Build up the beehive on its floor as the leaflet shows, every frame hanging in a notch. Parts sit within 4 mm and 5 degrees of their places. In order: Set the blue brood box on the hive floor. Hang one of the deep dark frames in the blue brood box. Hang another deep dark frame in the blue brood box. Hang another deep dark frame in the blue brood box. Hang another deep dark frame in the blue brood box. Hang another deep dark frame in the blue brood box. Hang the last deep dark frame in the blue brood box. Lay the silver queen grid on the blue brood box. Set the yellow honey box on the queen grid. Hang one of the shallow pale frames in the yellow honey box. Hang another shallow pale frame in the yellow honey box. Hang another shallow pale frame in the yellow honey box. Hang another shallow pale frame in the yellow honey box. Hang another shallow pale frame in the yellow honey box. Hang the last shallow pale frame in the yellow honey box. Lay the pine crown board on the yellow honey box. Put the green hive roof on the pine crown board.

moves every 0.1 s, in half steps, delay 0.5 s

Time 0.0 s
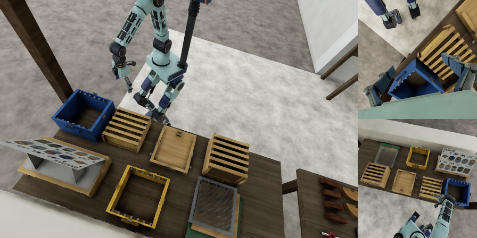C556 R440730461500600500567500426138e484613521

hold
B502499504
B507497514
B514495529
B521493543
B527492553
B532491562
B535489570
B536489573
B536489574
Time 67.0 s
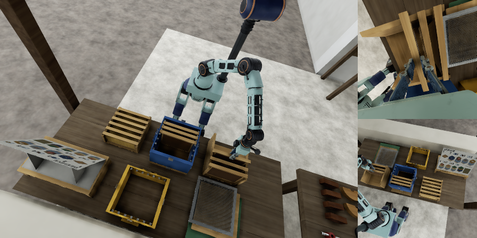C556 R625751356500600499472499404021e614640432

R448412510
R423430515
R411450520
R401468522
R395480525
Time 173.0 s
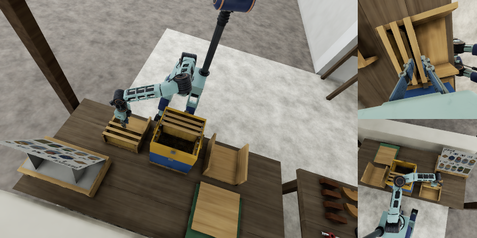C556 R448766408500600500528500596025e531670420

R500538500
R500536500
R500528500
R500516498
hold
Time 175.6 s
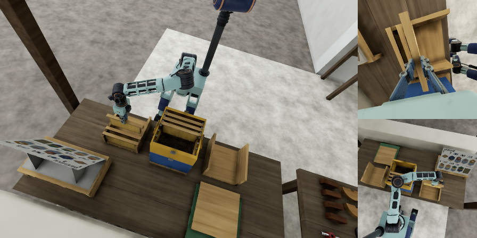C556 R448750407499600500528500596021e534662423

R535402486500500498500
R539406484
R549410482
R565426475
R581444471e553486514
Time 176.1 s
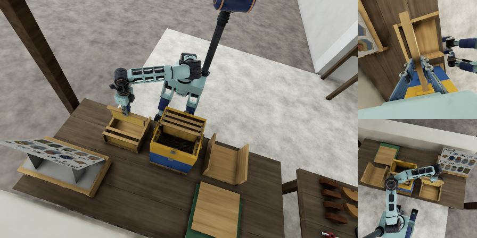C556 R456722405499600500528500596021e541650429

R591466466
R596486462
R599496464
R599500464
R601500464
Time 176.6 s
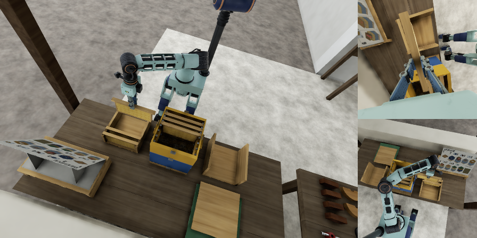C556 R469698400500600500528500596021e549641435

R601500464
R599500464
R598500462
R597500464e544516508
R593500466500502498500
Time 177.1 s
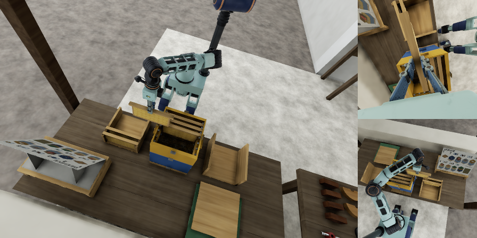C556 R495693391500600500528500596021e567640439

R577500471
R555500480
R532500489
hold
hold
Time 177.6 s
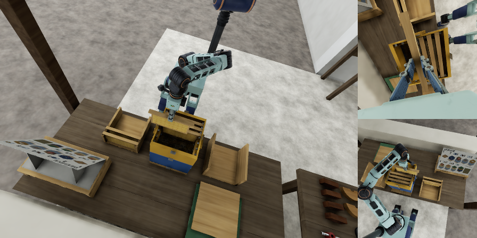C556 R522693381500600500528500596021e581643443

hold
hold
R500516500
R500534500
R500560498500498500500
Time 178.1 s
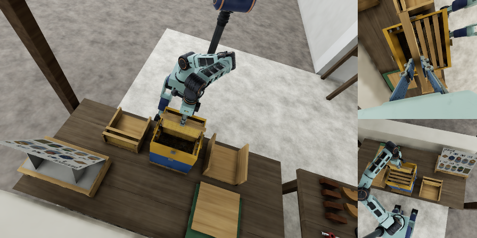C556 R535693376500600500529500596021e586645444

R500578498
R502590500
R500584500500500502500
R500566502
R500542500e514522493
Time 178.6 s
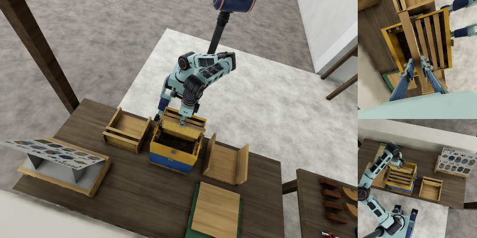C556 R535697376501600500529500596021e587646444

R500522500
hold
hold
R500498502
hold
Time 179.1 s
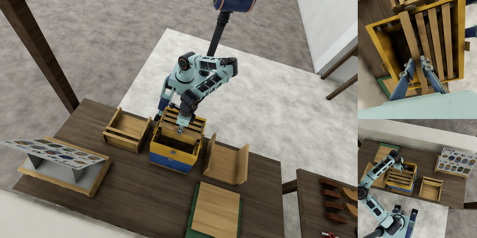C556 R535718376500600500528500596021e593653442

R500506502
R500512500
R500516500
R500516500
R500514500
R500512500
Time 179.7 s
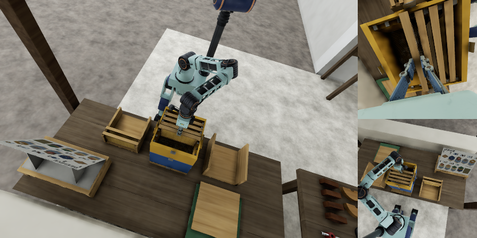C556 R535721376500600500528500596021e594655441

hold
R500502500
hold
hold
R500500500500500500510
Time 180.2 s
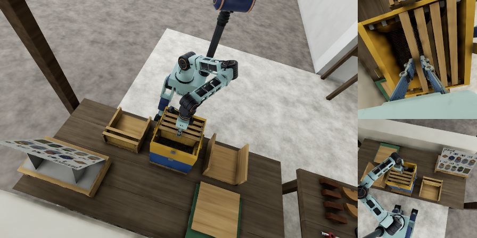C556 R535725376500600500528500596021e594656441

R500500500500500500504
hold
hold
hold
hold
R500490500
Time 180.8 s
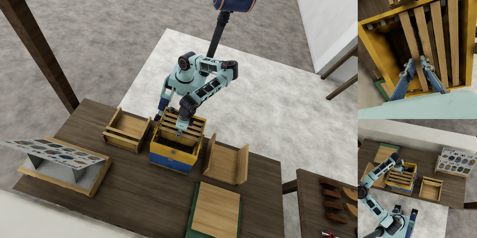C556 R535726376500600500528500596023e595656441

R500474500
R492452502
R478432505
R452438512
R421466519
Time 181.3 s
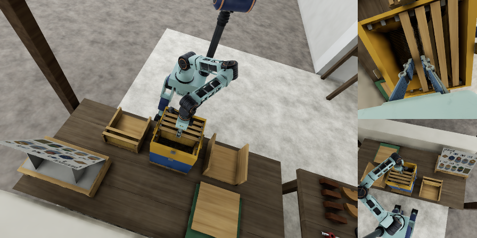C556 R535726376500600500528500596025e595656441

R401492524
R393504525e443498470
R397512524e443504468
R399520524
R401532524
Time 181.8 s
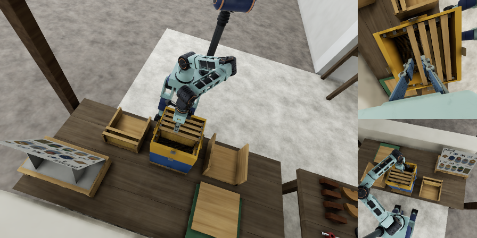C556 R527712378500600500528500596025e590651441

R403544524
R411556522
R419566519
R425572517
R427576519
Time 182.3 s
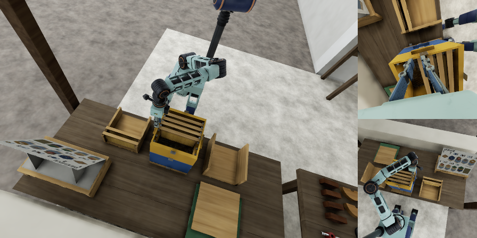C556 R499715384501600500528500596025e574649434

R427578517e447542474
R427578517e443546474
R427576517e439542481
R429576517e437542485
R431576517e437544489
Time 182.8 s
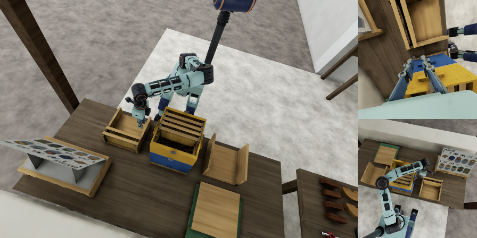C556 R476732390501600500528500596025e558655426

R433572517e440544493
R445558514e450538496
R458542510e462530498
R476524505
R490510502
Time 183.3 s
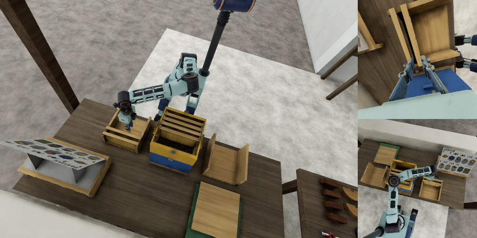C556 R456754395501600500528499596025e541667420

hold
hold
hold
R500512498500500500508
R500526498
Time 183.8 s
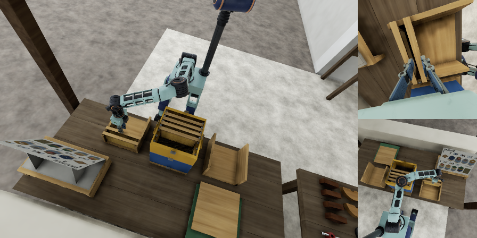C556 R445766397500600500528500596025e528676419

R500538500
R500540500
R500536500
R500528498
R500516500
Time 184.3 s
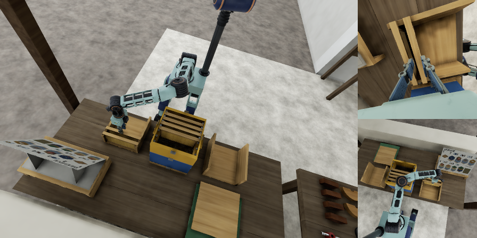C556 R445768397500600500528500596028e528677419

hold
hold
hold
R500500500500500500467
hold
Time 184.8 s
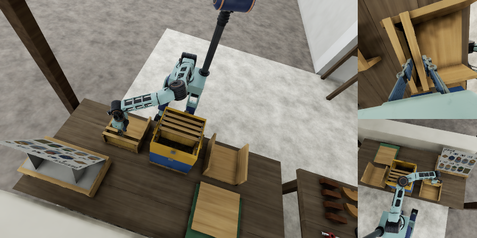C556 R445777397500600500528500596033e527681418

hold
hold
hold
hold
R502498500
R502484500
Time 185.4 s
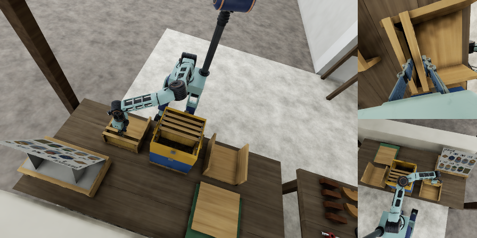C556 R445777397500600500528500596026e527682418

R500464500
R500436500
R500414500
R502400498
R506396498
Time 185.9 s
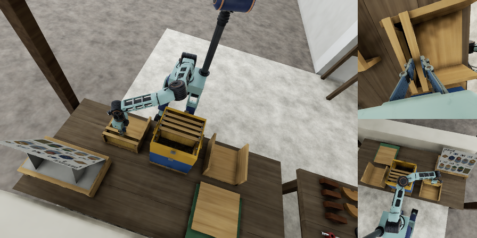C556 R445777397500600500528500596021e527682418

R512396497e515456513
R516396495e517458513
R524400491e521456515
R528400489e521456517
R534402489e521460517
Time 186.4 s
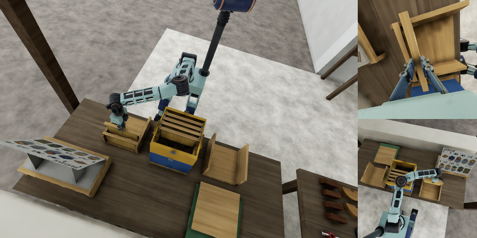C556 R445758397500600500528500596021e529672420

R534400489
R534402489
R535402486
R545408484
R557418480
